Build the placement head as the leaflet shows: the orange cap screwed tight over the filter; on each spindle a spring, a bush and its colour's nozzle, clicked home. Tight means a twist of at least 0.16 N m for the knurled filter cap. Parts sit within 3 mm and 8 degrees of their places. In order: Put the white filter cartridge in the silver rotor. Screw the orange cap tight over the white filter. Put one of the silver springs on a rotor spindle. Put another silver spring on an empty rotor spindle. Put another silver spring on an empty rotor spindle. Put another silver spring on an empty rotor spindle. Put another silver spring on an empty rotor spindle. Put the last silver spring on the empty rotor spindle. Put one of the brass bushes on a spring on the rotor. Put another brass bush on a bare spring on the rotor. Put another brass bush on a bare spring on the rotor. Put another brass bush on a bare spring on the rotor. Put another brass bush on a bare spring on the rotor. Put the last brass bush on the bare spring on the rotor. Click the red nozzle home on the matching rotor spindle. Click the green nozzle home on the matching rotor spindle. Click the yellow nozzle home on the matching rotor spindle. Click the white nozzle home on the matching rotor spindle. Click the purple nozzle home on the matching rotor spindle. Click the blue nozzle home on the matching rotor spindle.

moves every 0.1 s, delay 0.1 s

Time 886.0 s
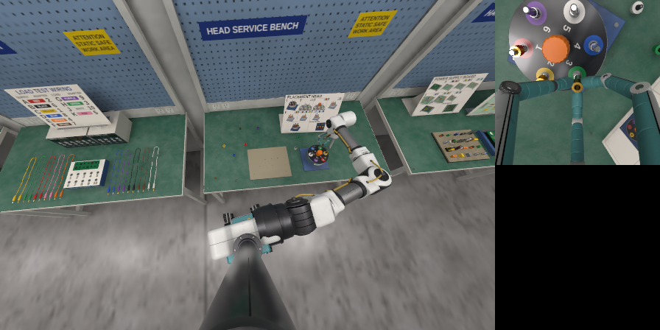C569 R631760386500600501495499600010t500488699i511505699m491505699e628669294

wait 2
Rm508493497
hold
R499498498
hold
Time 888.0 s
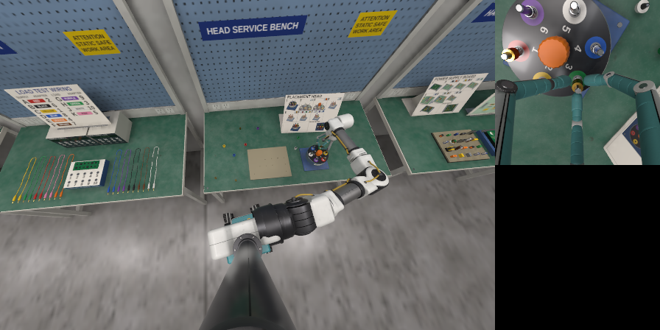C569 R631765386500600501495499600020t500483699i515508699m486507700e628672294

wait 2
R499487498t500497500i503502500m497502499
R496476497
R484467493500499500500m498501500
R467468486
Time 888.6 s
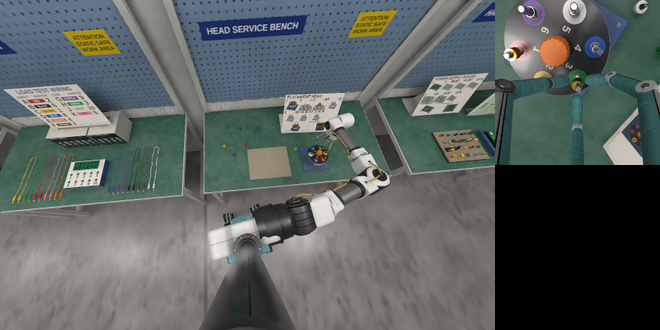C569 R631763386500600501495499600027t500480699i517510699m483510699e628670294

R450478480500498500500
R438490476500498500500
R432502474500497501500
R430508474500497501500
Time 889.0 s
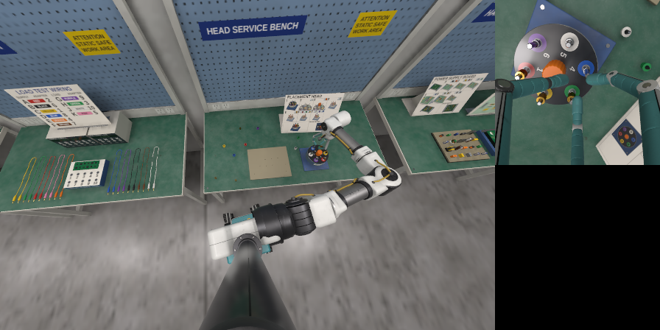C569 R618755382501600501493499600028t500480699i518510699m482510700e631660291

R430510474500497501500
R430511473500497501500
R429511473499497501500
R429511473499496501500e494529506
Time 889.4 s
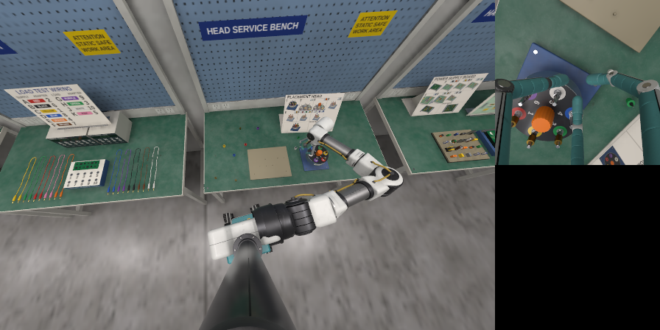C569 R596758374501600501490499600028t500480699i518510699m482510700e631661291

R429511474500496501500
R430511474500496500500
R430511474500496500500
R430511474500496500500
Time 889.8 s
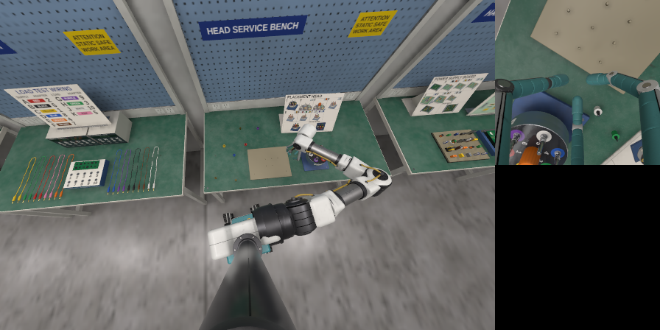C569 R571763365500600501486499599028t500480699i518510699m482510700e627676295

R430511474500496500500
R429511474500496500500
R429511474500496500500
R429510475500496500500
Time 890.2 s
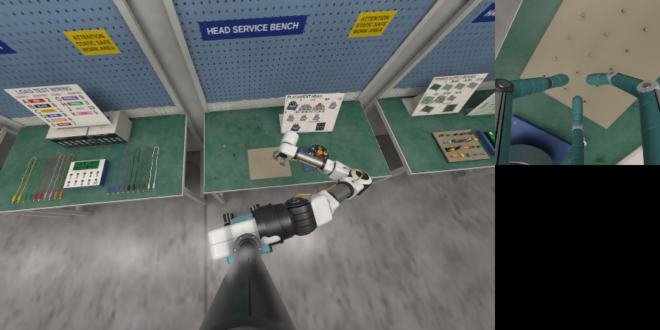C569 R551766358500600501482499598028t500480699i518510699m482510700e621689298

R430510474500496500500
R430510474500496501500
R430511474500496500500
R430511474500496500500
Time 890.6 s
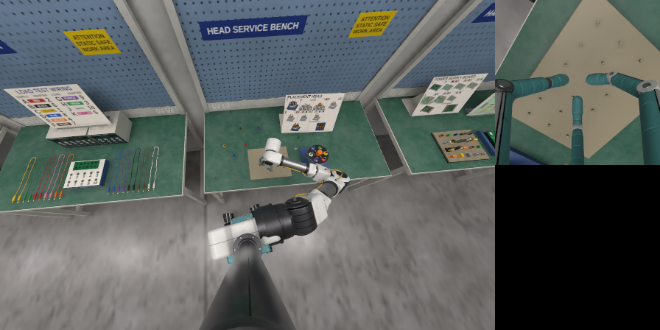C569 R527770349500600501477499597028t500480699i518510699m482510700e604709305

R430511474500496500500e447535515
R430511474e450524520
R430511474500497500500e452513526
R430513474500497500500e451509527
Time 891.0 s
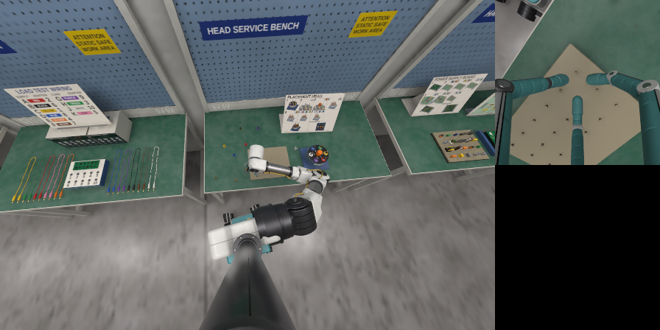C569 R507774342500600500473500596028t500480699i518510699m482510700e590718309

R433517475500497501500e450512519
R438521476500498501500
R450527480500498501500
R465531486
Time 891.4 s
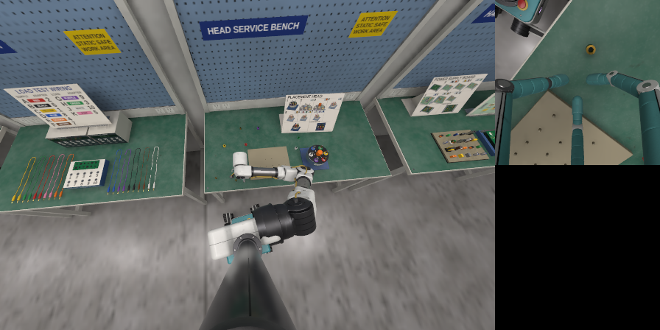C569 R486779334500600500470500596028t500480699i518510699m482510700e574722316

R480531492
R491526496
R498516498
R500508499
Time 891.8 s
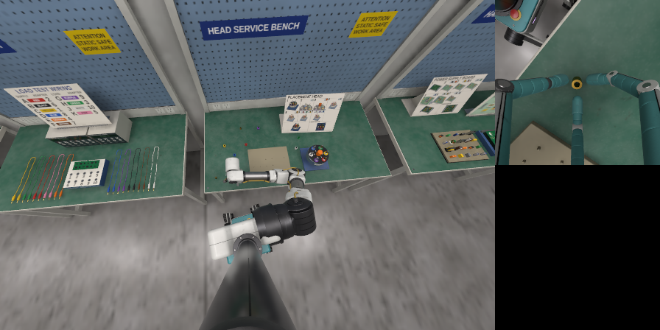C569 R477789331500600500469500595028t500480699i518510699m482510700e566727315

R500502499
hold
hold
hold
hold
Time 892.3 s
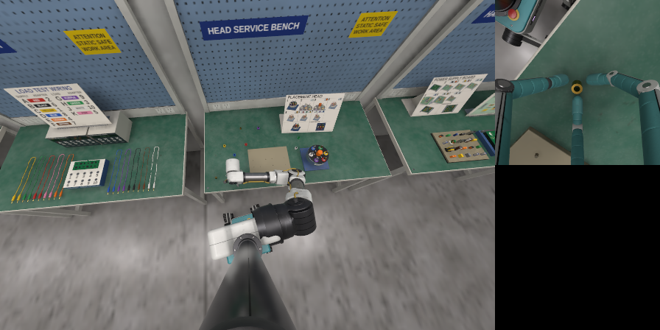C569 R477791331500600500469500595028t500480699i518510699m482510700e567727314

hold
R499499500
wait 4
R500500499m501499500
R501501499500500499500t500505499i494497498m506496498
Rt500502500i499499500m502499500
Rt500504500i497498500m504498500
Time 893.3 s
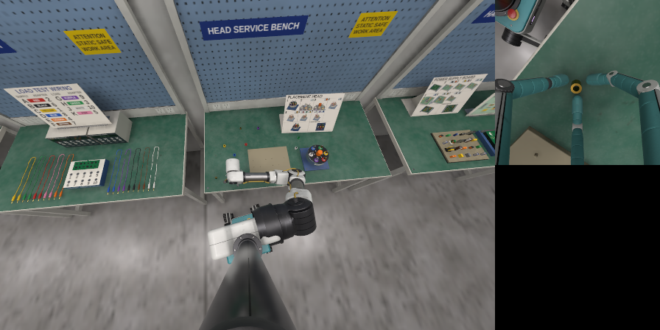C569 R477792331500600500469500595021t500482699i515509698m486508699e566727314

Rt500503501i498499501
Rt500504500m504498500
Rt500505500i497498500m504498500
Rt500505500i497498500
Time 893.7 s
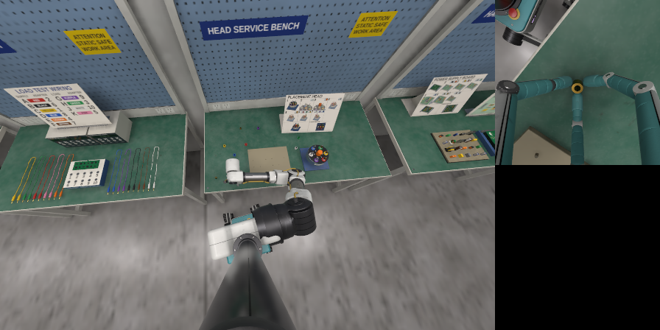C569 R478792331500600500469500595016t500486700i513508699m488507699e566727314

Rt500505500i497498500m504498500
Rt500502499i498499499m502498499
Rt500506497i493496497m508495497
Rt500508496i490494495m511494495
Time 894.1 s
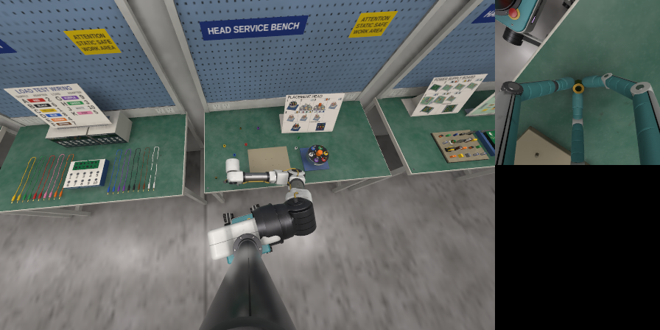C569 R477792331500600500469500595012t500489700i512507699m490506700e566727314

Ri490494496m510494496
Rt500506498
hold
Rm510496496
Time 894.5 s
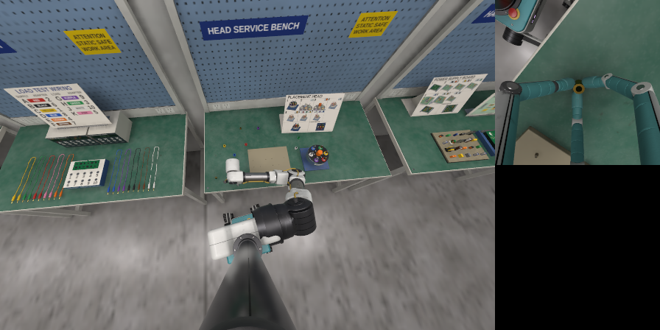C569 R478792331500600500469500595010t500490698i511507699m491505699e566727314

hold
Rt500504499i494495498m507498498
R500493499
R501484499
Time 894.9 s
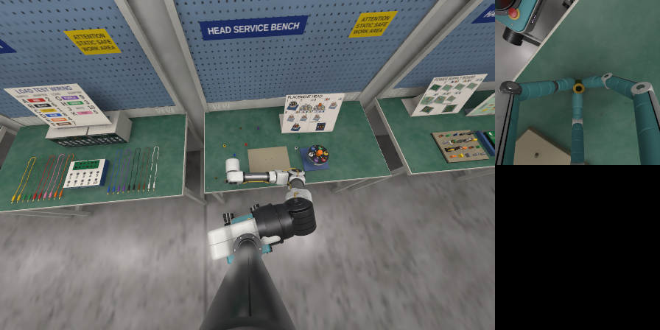C569 R478792331500600500469500595010t500489699i511507699m491505699e566727314

R508474502
R521467507500501500500
R537467514500502500500
R550469519500503500500e549475503
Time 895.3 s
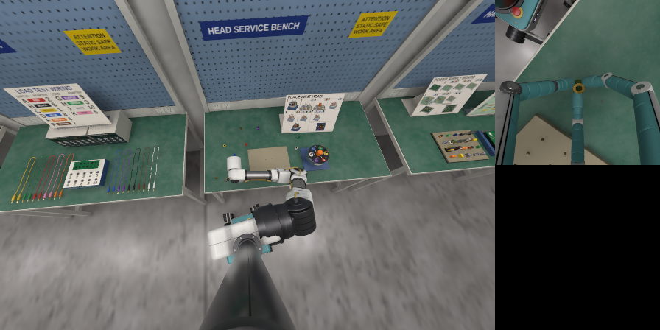C569 R481784333500600500470500595010t500489699i512506699m491506699e569726315

R559475521500503500500e556471499
R563479523500503500500e560467496
R565482523500504500500
R565483524500504499500t500504499i492496498
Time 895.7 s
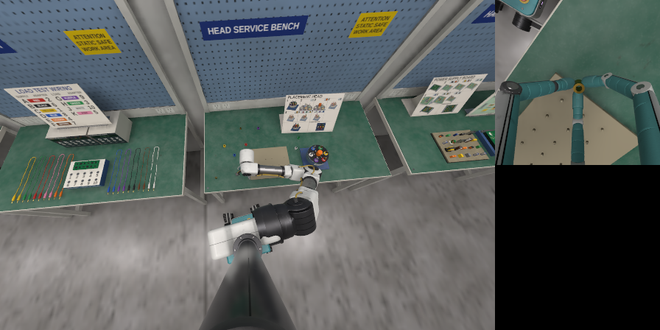C569 R500776340500600500473500596010t500489699i512506699m491506699e585717315

R565483524500504499500
R565484524500504499500
R565484524500504500500
R565484523500505500500
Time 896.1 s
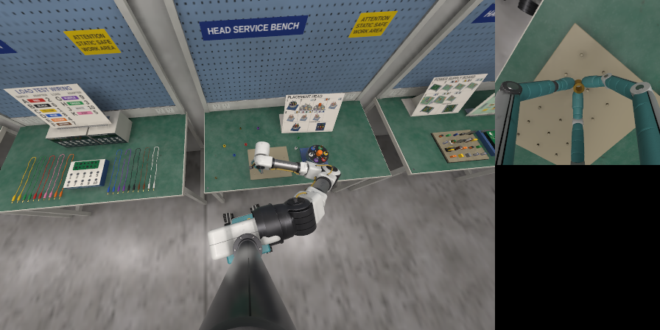C569 R521771348500600500477500597010t500489699i511507699m491506699e602706311

R565483524500505500500i492495496m507496497
R565483524500505499500t500505498
R565483524500505499500i491495496m508497497
R565483524500505500500
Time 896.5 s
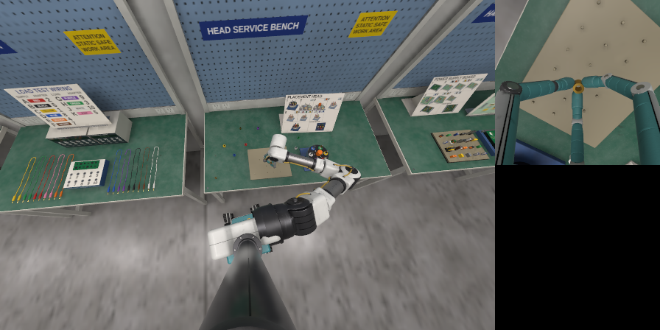C569 R542767356500600500483500598010t500489699i511507699m491505699e616692305

R565484524501505500500
R565483524501505500500
R565483524501505500500
R566483524500505500500m509497497
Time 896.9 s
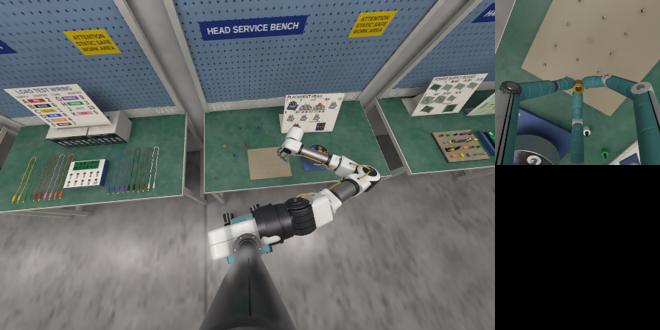C569 R563762364500600501488499599010t500489699i511507699m491505699e625677299

R566483524500505500500
R565483523500504500500t500506499i491494497
R565483524501504500500i490494496
R565484523501504499500t500506498m510496496
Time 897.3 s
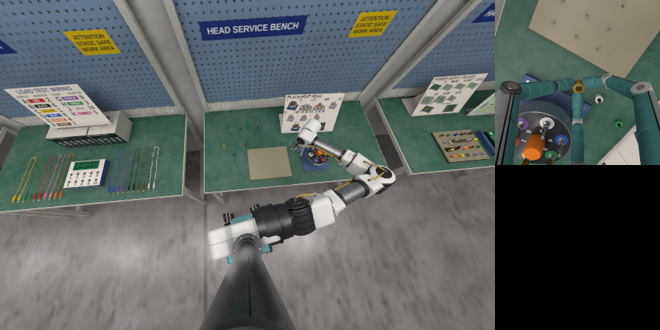C569 R584757372499600500493500600010t500490699i511507699m491505699e630665294

R565485524501504499500
R564487523501504499500
R559493521500503500500
R552501518
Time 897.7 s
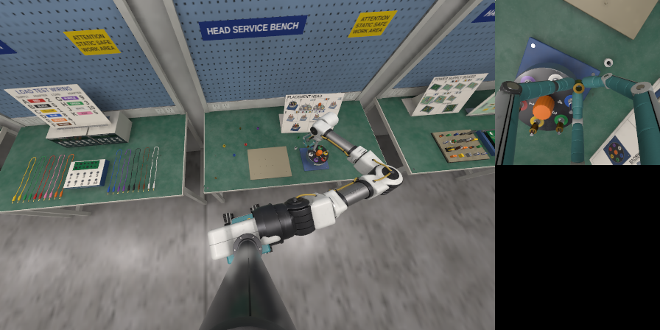C569 R605753380499600501498499600010t500490699i511507699m491505699e631659292

R539509514500502500500
R524515509
R511515504501501499500
R503510500
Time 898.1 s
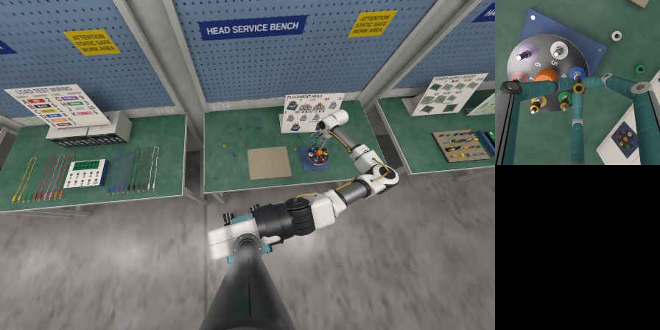C569 R617757385499600501500499600010t500490699i511507699m491505699e630663294

hold
hold
hold
hold
hold
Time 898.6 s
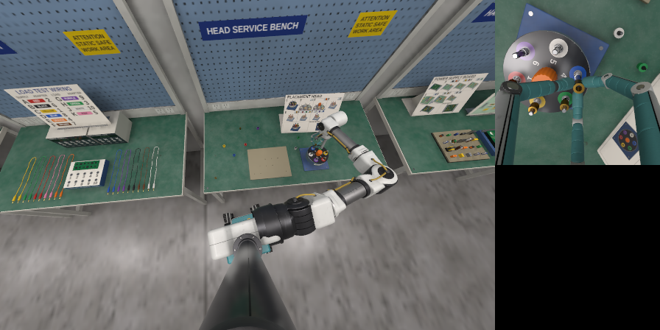C569 R618758385500600501500499600010t500490699i511507699m491505699e629663294

R499498498
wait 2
R499499498i489493496m509497497
R499500498
R499502498
R499503498
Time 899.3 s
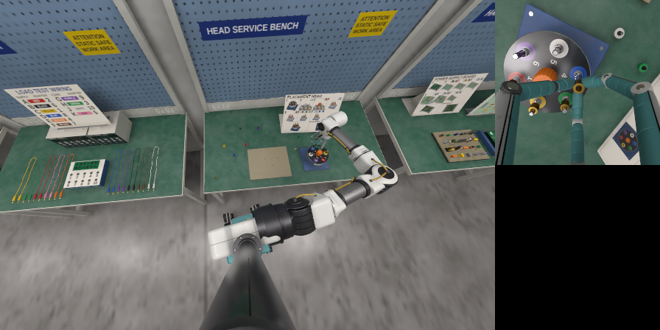C569 R618758384500600501500499600010t500490699i511506699m491505699e630663294

R499504498
R499504499
hold
hold
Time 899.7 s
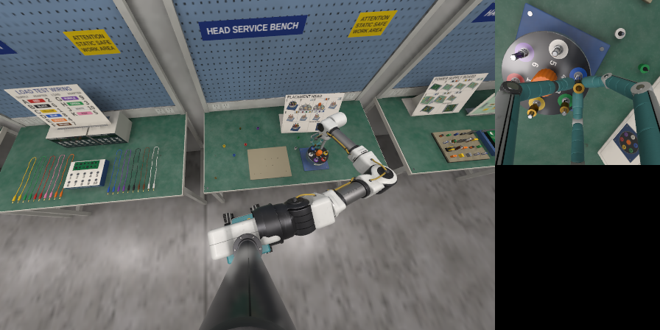C569 R618760384500600501500499600010t500490699i511506699m491505699e629664294

hold
R499499498
hold
hold
